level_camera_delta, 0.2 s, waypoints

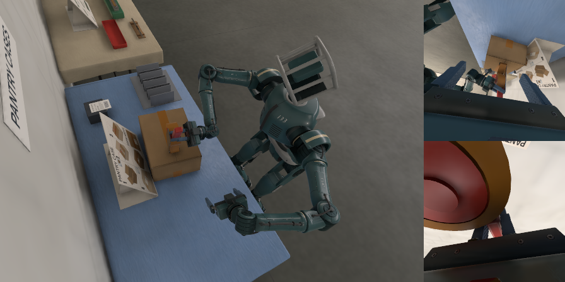R -74 892 657, -85 -31 -43, 29 41 -87, 22. L 140 922 399, -26 66 70, -93 3 -37, 110. Base. Camera 1240, 9 81 58, 99 -11 0

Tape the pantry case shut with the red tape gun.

R511509469507499502478 L498501501500500500500
